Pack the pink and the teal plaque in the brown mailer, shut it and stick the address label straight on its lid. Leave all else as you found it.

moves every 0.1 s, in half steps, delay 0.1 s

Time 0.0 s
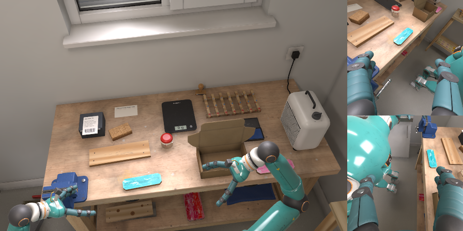C551 R526765379424563484476496597126t500425646i512574647m488574647e606793374 L399790375563560549568487428126t500575645i512426647m488426647e346820315

hold
R500494500 L500494500
R500482498e487494515 L500482498e503494518
R500468496502500500500e479484519 L500468498502500500500e505486528
R500456498e477470517 L500456500e505472528
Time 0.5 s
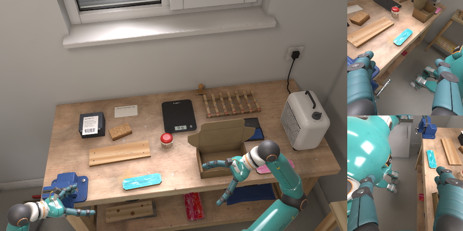C551 R526761379424563484476495597126t500425646i512574647m488574647e603790376 L399785375564559549568488428126t500575645i512426647m488426647e346818318

R500446498502500500500e476458513 L500446498e503460526
R500444496e482454507 L500446498502500500500e503456518
R500454496e486460501 L500456498e504462510
R500462498e488466496 L500460498e506466506
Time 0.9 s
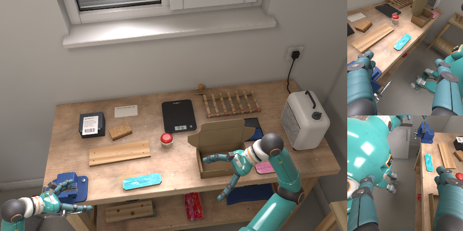C551 R526750378424563485476495597126t500425646i512574647m488574647e599781378 L399774374564559550568488427126t500575645i512426647m488426647e347809322

R500456498502500500500e488460492 L500456498e506460504
R500456498e488458490 L500456498e506458502
R500458498e488460488 L500458498e506460500
R500462500e487464486 L500462500e508464500
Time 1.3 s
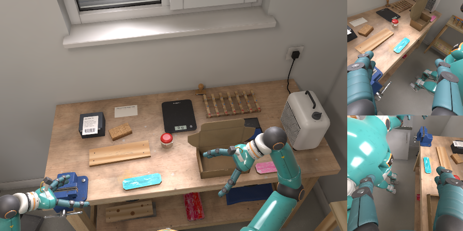C551 R526739378424564485476494597126t500425646i512574647m488574647e596772376 L399763374564559550568488427126t500575645i512426647m488426647e348800323

R500466502e487466482 L500466500e508466498
R500472506498500500500e485472479 L498472502e510468494
R500488508496500500500e485484477 L498486506498500502500e512478488
R498502510e489498486 L500500508496500502500e508490492
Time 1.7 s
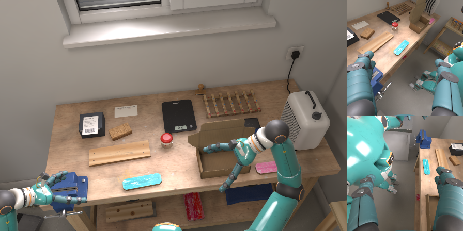C551 R526734379424563484475495597126t500425646i512574647m488574647e593766372 L399758375564559549567488427126t500575645i512426647m488426647e350793322

R500508508498502498500e494506498 L500506506
Re498504504 L500504502
R500492498502500500500
R500494496
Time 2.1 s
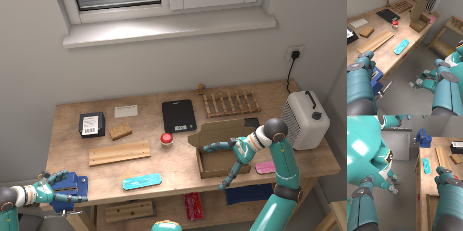C551 R526735380424563484476496597126t500425646i512574647m488574647e592767371 L399759375563560549568487428126t500575645i512426647m488426647e350793321

E500518
hold
hold
hold
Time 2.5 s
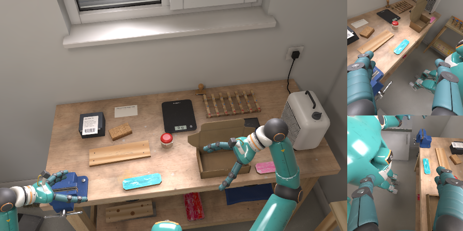C551 R526735380424563484476496597126t500425646i512574647m488574647e592767371 L399759375563560549568487428126t500575645i512426647m488426647e350793321

hold
hold
E500503
E500519
E500546
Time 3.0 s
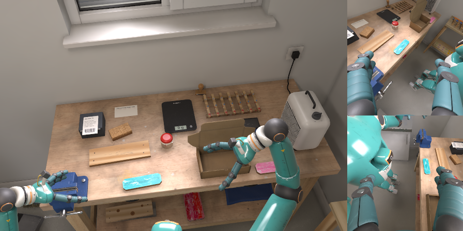C551 R526735380424563484476496597126t500425646i512574647m488574647e592767371 L399759375563560549568487427126t500575645i512426647m488426647e350793321

E500570
E500579
E500566
hold
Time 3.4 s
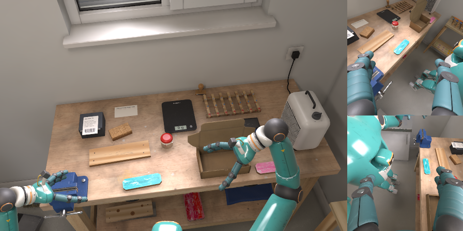C551 R526735380424563484476496597126t500425646i512574647m488574647e592767371 L399759375563560549568487427126t500575645i512426647m488426647e350793321

hold
hold
hold
hold
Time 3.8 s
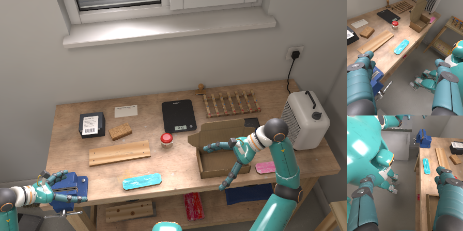C551 R526735379424563484476496597126t500425646i512574647m488574647e592767371 L399759375563560549568487427126t500575645i512426647m488426647e350793321

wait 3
B501497501
B502493501
B502489502
B503486503
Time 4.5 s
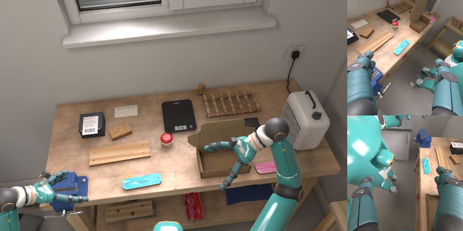C551 R528735380425564484476496597126t500425646i512574647m488574647e595767372 L401759375563560549568487428126t500575645i512426647m488426647e353793322

B504483504
B504479504
B505476505
B506473505
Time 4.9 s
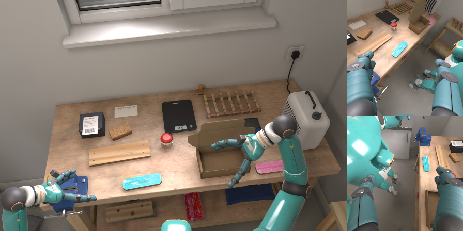C551 R536735383425564483474496597126t500425646i512574647m488574647e603767376 L409759376563560550569487429126t500575645i512426647m488426647e362793322

B507471506
B507469506
B507467507
B508465507
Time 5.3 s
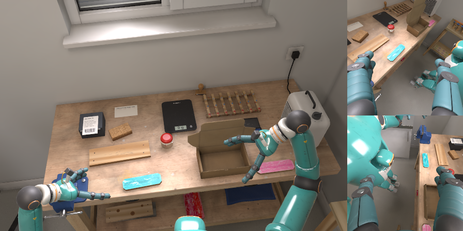C551 R548735387425564481472496596126t500425646i512574647m488574647e615767381 L421759378562560551570487430126t500575645i512426647m488426647e375793323

B508464507
B508463507
B508462508
B509462508
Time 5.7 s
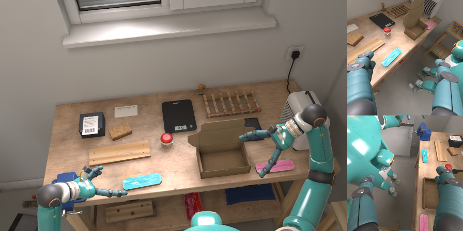C551 R563735392426564479470496595126t500425646i512574647m488574647e629767388 L436759380560560552572487432126t500575645i512426647m488426647e391793324

B509462508
B508463508
B508463507
B508464507
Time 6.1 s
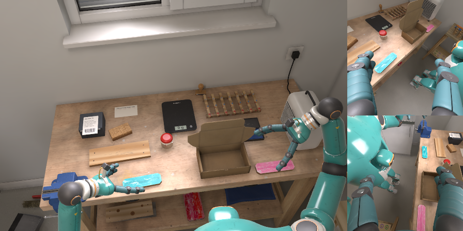C551 R579735398426564478468496595126t500425646i512574647m488574647e644767395 L453759383559560554574487433126t500575645i512426647m488426647e407793325

B508466507
B507468507
B507470506
B506473505
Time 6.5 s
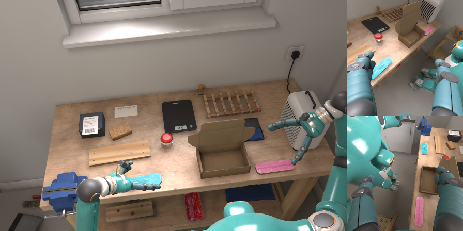C551 R590735403426563476466496594126t500425646i512574647m488574647e656767402 L464759386558560555575487435126t500575645i512426647m488426647e421793327

B505476505
B505478505
B504481504
B504484503
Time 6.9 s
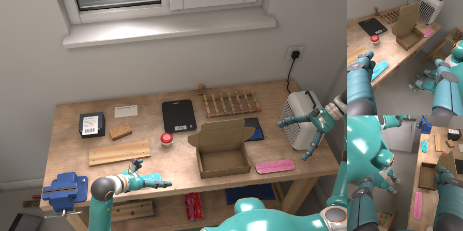C551 R598735407427563475465496593126t500425646i512574647m488574647e665767406 L472759387557560556576487436126t500575645i512426647m488426647e430793328

B503488502
B502492502
B501496501
hold
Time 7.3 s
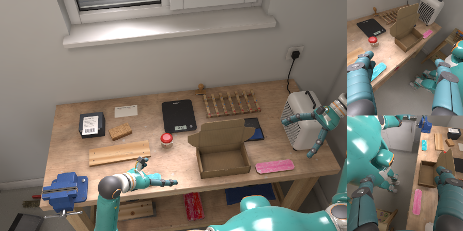C551 R602735408427563475464496593126t500425646i512574647m488574647e668767408 L476759388557560556576487436126t500575645i512426647m488426647e434793329

hold
hold
hold
hold
R501518506500502494500t500506500i500494500m500494500e517498489 L496508506495510512500t500493500i500507500m500507500e489476489
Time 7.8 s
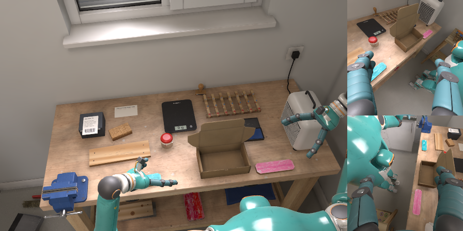C551 R601735408427563475464496593126t500425646i512574647m488574647e668767408 L476759388557560556576487436126t500575645i512426647m488426647e434793329

R501540514503504486500t500512500i500488500m500488500e534496479 L489518513490520523500t500488500i500512500m500512500e478448478
R504564522504506478500t500511500i500489500m500489500e549490468 L484526521487528533500t500488500i500512500m500512500e470416469
R506584529506508474500t500510499i500491499m500491499e558482459 L480536526482536543500t500491500i500509500m500509500e469388467
R505598535507510468500t500501501i500499501m500499501e560468453 L475546532480542549500t500495502i500505501m500505501e476366478
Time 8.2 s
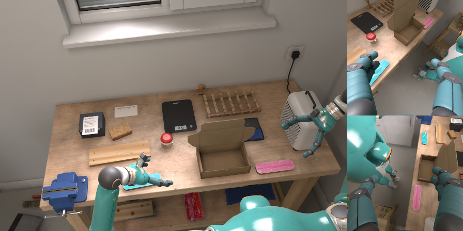C551 R602745412434572479467498594108t500436646i512562647m488562647e678765401 L473764391552575541566496425108t500563646i512438647m488438647e428775323

R505602535507510466500t500512503i500490502m500490502e543466463 L471552536482540547500t500504500i500502500m500502500e490376499
R506588531506508472500t500499500i500498500m500498500e520486482 L471552534487532537500t500501499i500501499m500501499e499408510
R504570524506506478500t500500499e504504496 L471548532490522527500t500499498i500501499m500501499e503430510
R502558520506506480500t500498499i500502499m500502499e504496498 L473546530492518521500t500496500i500501500m500501500e507430509
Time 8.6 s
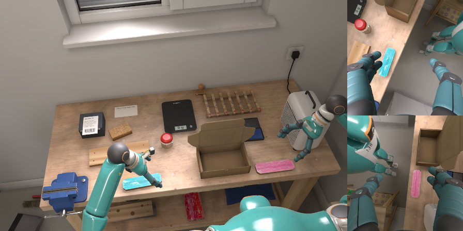C551 R603766419451586486473500596097t500442647i512556648m488556648e683761397 L467775398533593518542502409104t500563646i512442647m488442647e427753324

R502562520504508480500t500516500i500489500m500489500e504490498 L471550530494516520500t500484501i500512501m500512501e509444515
R504574524506508476500t500502500i500499500m500499500e496498504 L465560533495514518500t500498500i500499500m500499500
R504584530506508472500t500498498i500502499m500502499 L461568539495514516500i500498500m500498500
R501594534507508468500t500492498 L458578547493514517500
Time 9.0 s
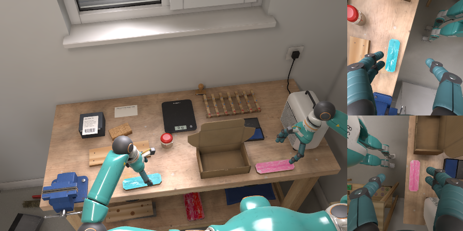C551 R605782425466594492479501598088t500447647i512553647m488553647e682761398 L459787405522597509531502405091t500554646i512446647m488446647e428751331

R503602536507510466500 L456584549492514519500
R503602532506510470500t500498500 L460584543495514518500
R504596524506508476500i500501500m500501500 L469580534495512514500
R503578514505504484500 L480568518497506510500
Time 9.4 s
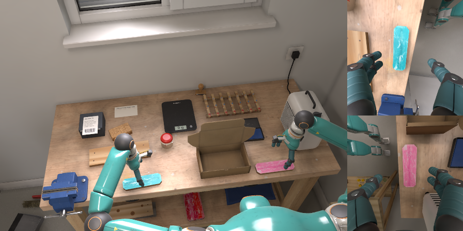C551 R605804432488599497486501599099t500441645i512557646m488557646e676768402 L450805415510599502520500402099t500559646i512442647m488442647e429763343

R500556506 L491550507
R500532500 L498530502
L500510500500502500500
hold
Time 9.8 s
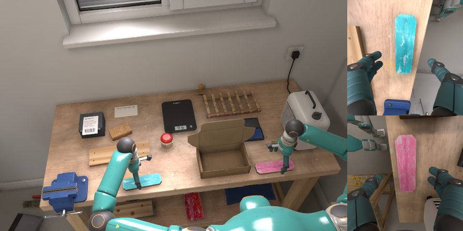C551 R606815434493600499487500599100t500440646i512558646m488558646e676772402 L448815417507600501518500402099t500559646i512442647m488442647e430766343

R500500500
R500502500t500504500i500496500m500496500 L502502500t500496500i500502500m500502500
R502508502t500513500i500488500m500488500 L502508500t500487500i500511500m500511500
R502516502i500488500m500488500 L504516500
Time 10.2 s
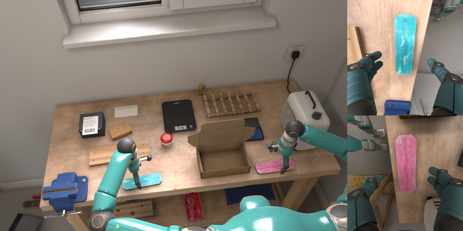C551 R606815434493600499487500599092t500445646i512554646m488554646e676772402 L448815417507600501517500402092t500554646i512445647m488445647e430766343

R500524502i500488500m500488500 L506526502502498500500i500511500m500511500
R500530504502500500500t500504500i500488500m500488500 L506532502t500496500i500511500m500511500
R500532504t500503500i500488500m500488500 L506532500t500497500i500511500m500511500
R500532504502500500500t500505500i500489500m500489500 L506532500t500496500i500511500m500511500
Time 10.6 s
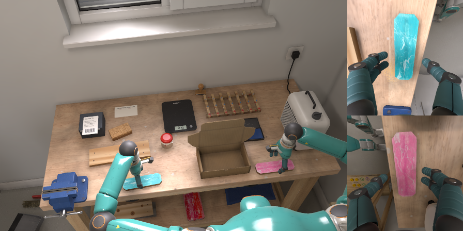C551 R606822435493600500487499599068t500454646i512539646m488539646e676775401 L450822417507600502518500402069t500546646i512459647m488459647e430769343

R500528502t500508500i500495500m500495500 L504532502502498500500t500493500i500505500m500505500
R502526502t500509500i500496500m500496500 L504528502t500492500i500505500m500505500
R502526502t500503500i500497500m500497500 L502524500t500497499i500503499m500503499
R500524502t500512498i500488498m500488498 L502524500t500487498i500513498m500513498
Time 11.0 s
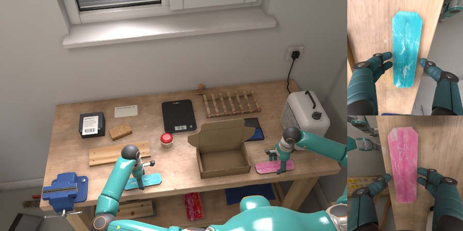C551 R606828435493600500487499599054t500462646i512533647m488533647e676778400 L451828418507600503519501402055t500538645i512466647m488466647e430772343

R500520500t500505500i500499500m500500501 L500524500t500495500i500502500m500501500
R500520498t500511498i500493499m500494499 L500520500t500488499i500508499m500507499
R500518498t500520495i500487497m500487497 L500518498t500478495i500515497m500514497
Rt500523494i500483496m500484496 Lt500475493i500518495m500517496
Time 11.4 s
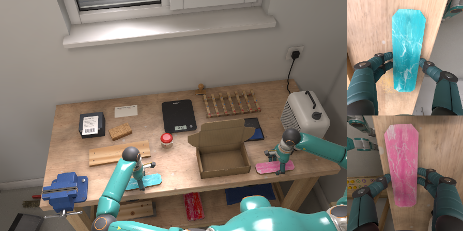C551 R606830435492600501487498599051t500464645i512532646m488532646e676779400 L451830417507600503519502402051t500536645i512468647m488468646e431773343

Rt500520496i500485497m500485497 Lt500477494
Ri500485497 L500518500500500500500t500480495i500516496m500516497
Rt500519496i500486497 Lt500481496i500514497m500514498
R500514500500500500500t500518496m500486498 L500516500t500482497
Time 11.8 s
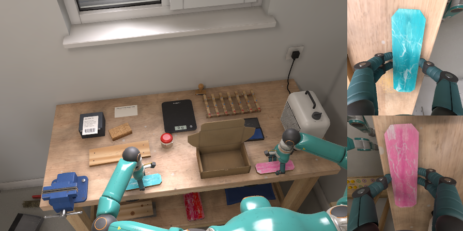C551 R606830435493600501487498599050t500464645i512532646m488532646e676779400 L451830417506600503519502402050t500536644i512468646m488468646e431773343

R500496500t500518497m500487498 L500500500t500483497i500513497m500513498
R500474500t500517497i500487498 L500478500
R500442502 L500446500i500513498
R502414502500502500500t500516497i500488498m500488498 L506418502t500484497i500512498m500512498
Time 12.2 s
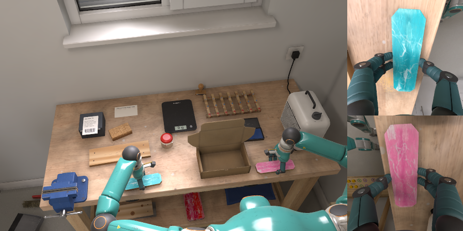C551 R606821436493600501487498599050t500464645i512532647m488532646e676776401 L451822418506600503519502402051t500536645i512468646m488468646e430770343

R504408500t500515497 L536428505
R502412502m500489498e495448512 L569452510498502500500t500485497
R502426502496500500500t500514498i500489498e497442510 L589470513m500511498
R502440502e498452506 L599480516498502500500i500511498
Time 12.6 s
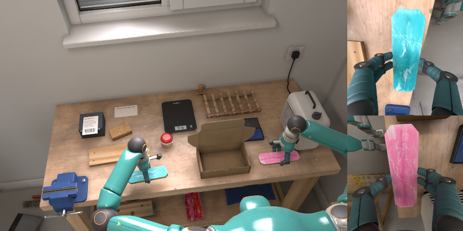C551 R607805436493600500488499599051t500464645i512532647m488532646e676764403 L463813419506600503518502402051t500536645i512468647m488468646e432768350

R502468500e498476504 L603486515t500486498e525510560
R502490500m500490498 L601486514500502498500e527498560
L601488514498504498500e531492563
Rt500513497i500490498 L601486516e537486567
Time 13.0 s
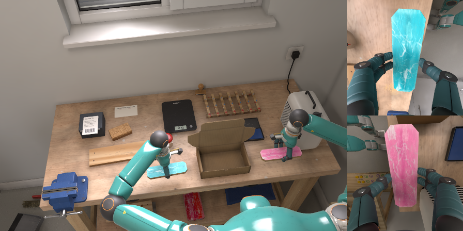C551 R607800436493600499488500599051t500464645i512532647m488532646e676761403 L489809423506600502516501401051t500536645i512468647m488468646e438769363

L601488516e542492570
L603490519500502500500e548488570
Rt500513498 L605490521i500510498m500510498e556488573
L606490523500502498500t500487497e566492572
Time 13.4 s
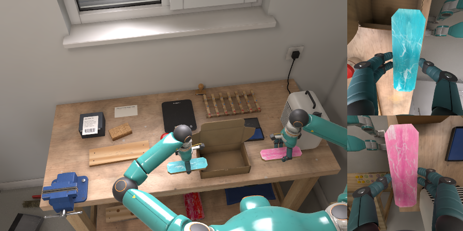C551 R607800436493600499488500599051t500464645i512532647m488532646e676761404 L509806427506600502515501401051t500536645i512468647m488468646e449766379

L608496527498502498500e572484570
L608494531500504500500e579480565
L608500531e585492559
L600502530500502498500
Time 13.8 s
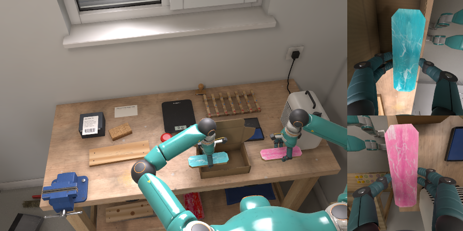C551 R607801436493600499488500599051t500464645i512532647m488532646e676761403 L536806434506600501513500401051t500536645i512468647m488468646e467763394

L578500525
L555500517
L527500508
L510500503
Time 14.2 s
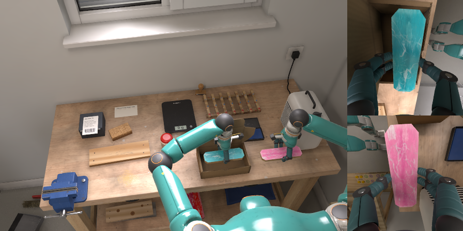C551 R607801436493600499488500599051t500464645i512532647m488532646e676761403 L546805437507600501512500401051t500536645i512468647m488468646e478763400

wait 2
R500500500
hold
L498508502498500500500
L497524510494500500500
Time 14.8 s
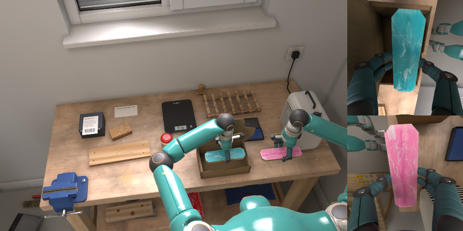C551 R607801436493600499488500599051t500464645i512532647m488532646e676761403 L546806437507600501512500401051t500536645i512468647m488468646e478763400

L497538514492500499500
L495548516490500499500
L495554512490502499500
L497556508492502499500
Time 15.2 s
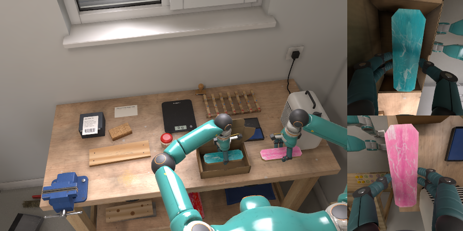C551 R607801436493600499488500599051t500464645i512532647m488532646e676761403 L545816440508599493512492401051t500536645i512468647m488468646e480768400

L498550504494500500500
L500544500494500500500
L500534500
L500526500
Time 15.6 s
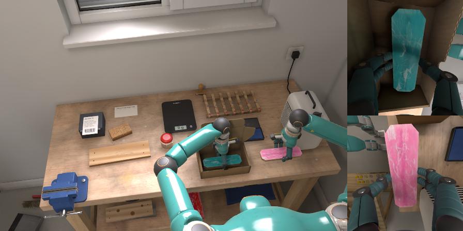C551 R607801436493600499488500599051t500464645i512532647m488532646e676761403 L545826440508599489511488401051t500536645i512468647m488468646e482773400

L500516500
L500508500
hold
Lt500485497i500511498m500510498
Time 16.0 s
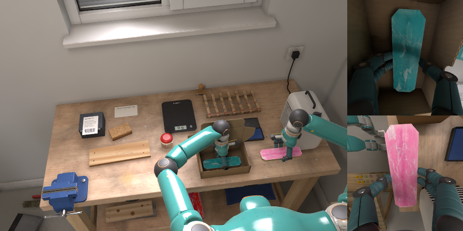C551 R607801435493600499488500599051t500464645i512532647m488532646e676761403 L545828440508599489511489401051t500536645i512468647m488468646e482774399

hold
L500500500500500500500
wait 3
Lt500490498i500507499m500507499
Lt500498500i500502500m500502500
Lt500501500i500499500m500499500
Lt500501500i500499500
L500494500i500499500m500499500
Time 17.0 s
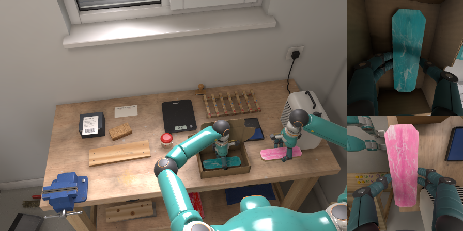C551 R607801436493600499488500599051t500464645i512532647m488532646e676761403 L545828440508599489511489401054t500539645i512467647m488467646e482774399

L500474500
L500448496
L499422490t500498500i500498500m500498500
L490406481498496500500
